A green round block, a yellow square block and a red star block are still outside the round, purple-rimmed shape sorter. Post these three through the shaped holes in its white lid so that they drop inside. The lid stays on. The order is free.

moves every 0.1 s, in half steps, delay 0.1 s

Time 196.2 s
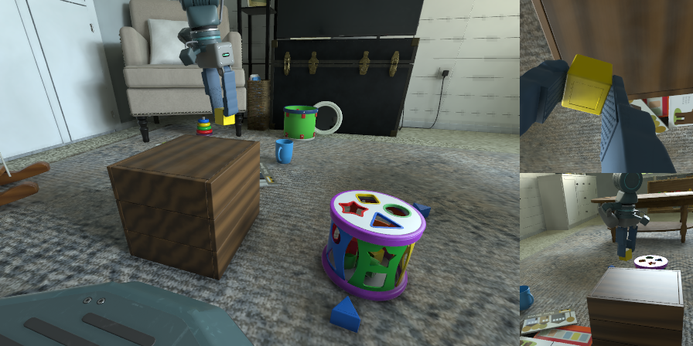C524 R482530401510599510427501568034e472380356

R601502455497478500500
R599502454499478502500
R599502451500478500500
R601500455500476500500
R599500454500476500500
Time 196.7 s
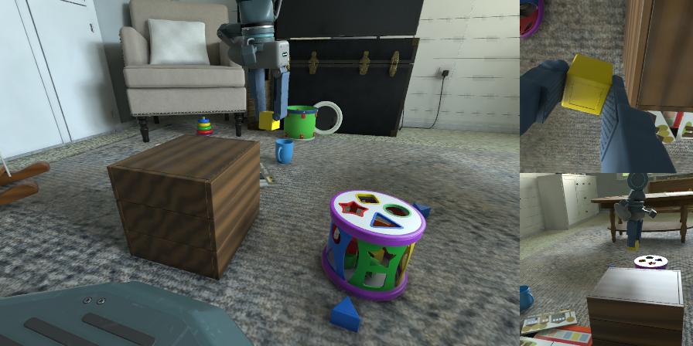C524 R509530389507599510414500552034e494378349

R599500457500478500500
R598502456501478498500
R598508456501476498500
R598516456501476498500
R594532458503478500500
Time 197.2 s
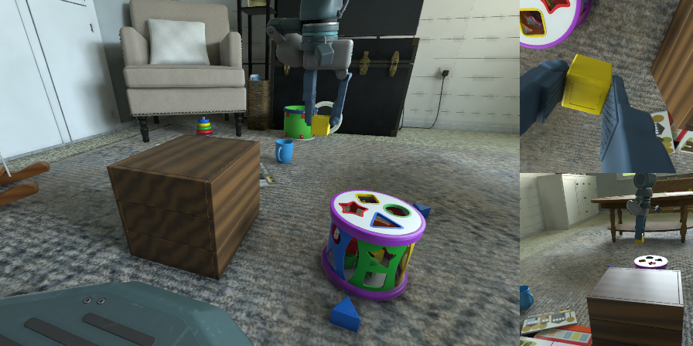C524 R535531378504599513405500532034e514381338

R587548460504478498500
R572568466503480497500
R558584473503482497500
R541594482504482495500
R529594487505484497500
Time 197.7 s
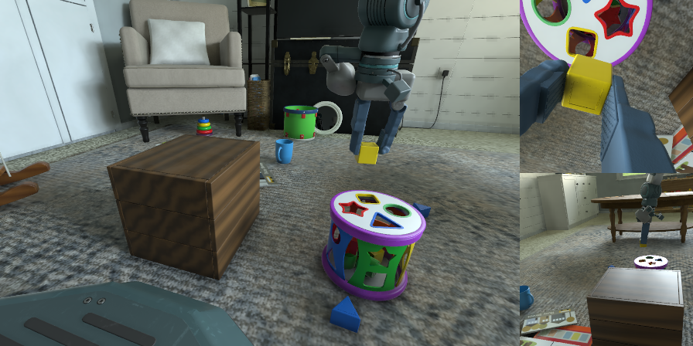C524 R555548369501599515401499514034e524404326

R515578494504490498500
R508556496
R503528500503498497500
R500510500
hold
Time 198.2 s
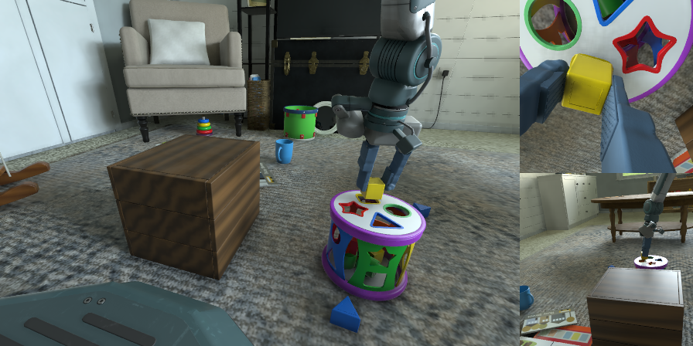C524 R559563367501598518400500507034e521420320

hold
hold
hold
R497502503
hold
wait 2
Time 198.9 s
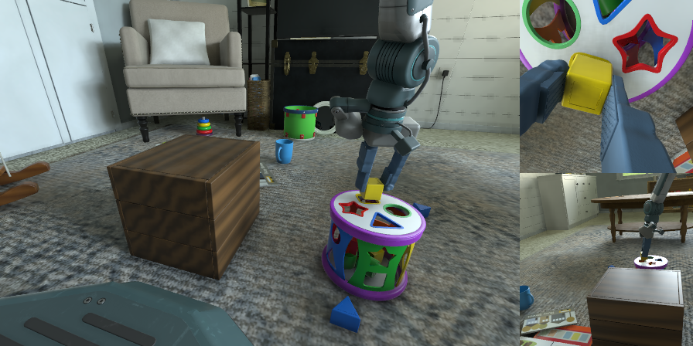C524 R558563368501598518400500507034e521421320

R502502504
R503506505
R503508505
R501510506
R501512508
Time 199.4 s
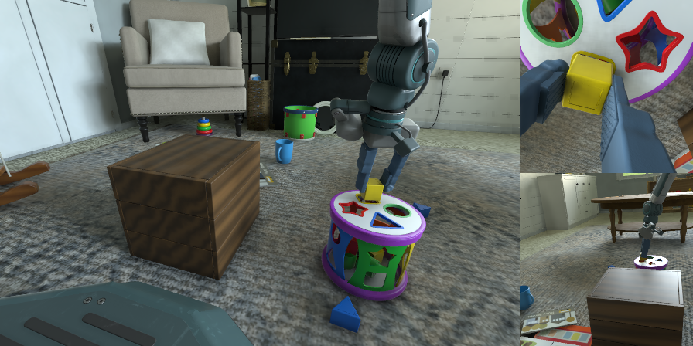C524 R559565369501598518400500507034e519424319

R501514508
R499512504
R502508501
hold
R500502500
